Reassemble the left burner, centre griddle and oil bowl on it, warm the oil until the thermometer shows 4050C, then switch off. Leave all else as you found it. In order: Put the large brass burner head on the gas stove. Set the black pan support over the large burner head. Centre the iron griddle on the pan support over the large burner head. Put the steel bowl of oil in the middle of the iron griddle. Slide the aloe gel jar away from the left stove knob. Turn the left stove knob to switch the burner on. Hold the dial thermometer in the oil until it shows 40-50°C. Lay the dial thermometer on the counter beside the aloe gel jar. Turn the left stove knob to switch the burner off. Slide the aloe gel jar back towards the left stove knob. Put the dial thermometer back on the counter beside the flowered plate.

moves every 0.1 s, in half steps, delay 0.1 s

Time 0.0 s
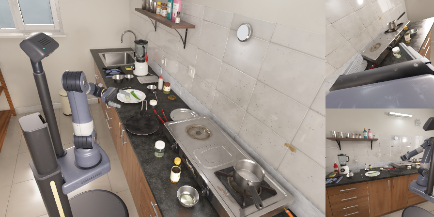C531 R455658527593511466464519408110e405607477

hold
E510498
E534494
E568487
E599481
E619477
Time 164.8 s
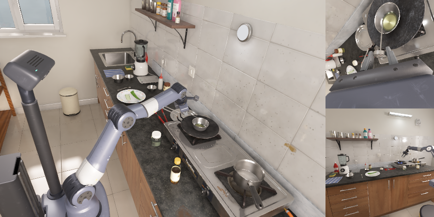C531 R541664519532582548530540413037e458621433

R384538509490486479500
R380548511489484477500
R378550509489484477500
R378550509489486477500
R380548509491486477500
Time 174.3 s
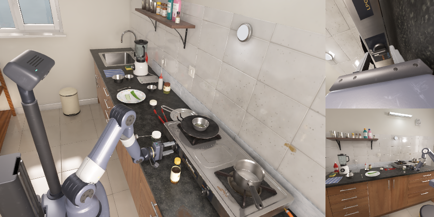C531 R530713491592500539500600501059e461632449

R460468498469506492500
R467472510451510492500
R468478521436514493500
R463480528426512498500
R460482530421508503500
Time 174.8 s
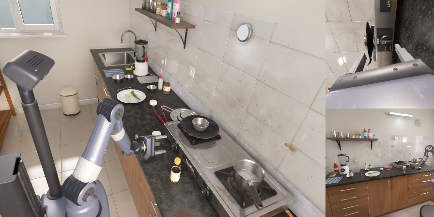C531 R521707492595507530503594466086e450625447

R458480530422502509500
R456482531424496516500
R454482531427488522500
R454484533430482528500
R452488535438472531500
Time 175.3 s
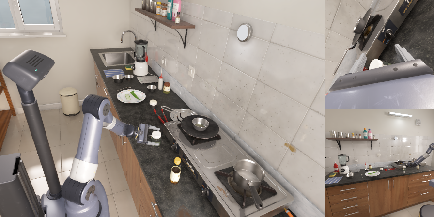C531 R507702502591539515497543410086e436617439

R452500537442462534500
R458538536450456533500
R470580533463458528500
R511590527478474518500
R550576522491488507500
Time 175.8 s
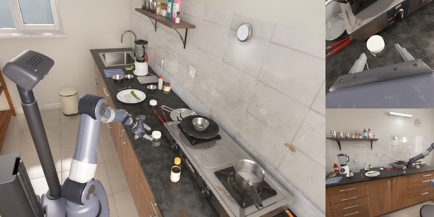C531 R497712513570569518524502403086e438619442

R561556515
R549538510500498502478
R524516503
hold
R500498496
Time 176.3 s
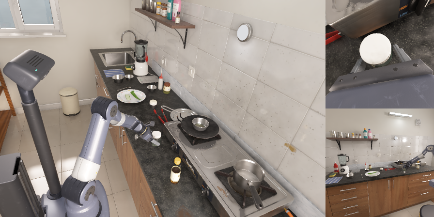C531 R509723516568571519527500404068e445625449

hold
hold
R504486480500500498496
R509476459
R515478433
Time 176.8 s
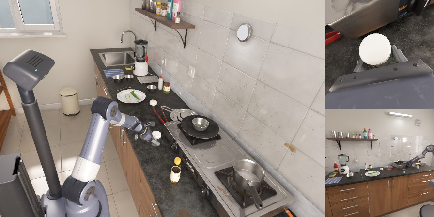C531 R509723515568570519527500404067e445624448

R519490418
R519498418
R516502427
R510510449
R505516470
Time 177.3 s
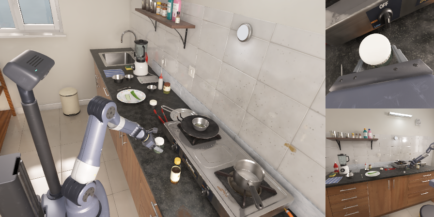C531 R514721495569570519527500404067e445617435

R501512488
R500504496500500502515
hold
hold
hold
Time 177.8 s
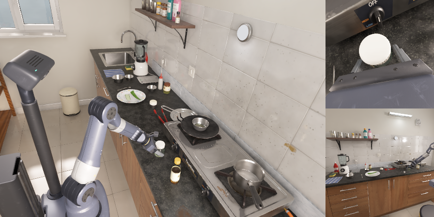C531 R515723492568571519527500404080e446618436

hold
hold
R479482492
R453462487
R433448485500500498503
